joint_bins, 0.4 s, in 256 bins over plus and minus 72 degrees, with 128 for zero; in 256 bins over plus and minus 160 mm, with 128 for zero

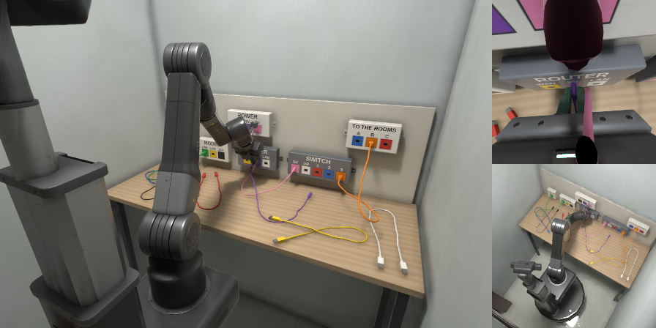R joints -14 34 96 -30 17 40, 655 61 93, 59 0 -81, 1 -100 0, 10. Torso joints 371. Base. Camera -345 -433 555, 81 43 -39, 46 -89 -2

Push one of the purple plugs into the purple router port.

128 128 128 128 128 128 56 128 128 128 128
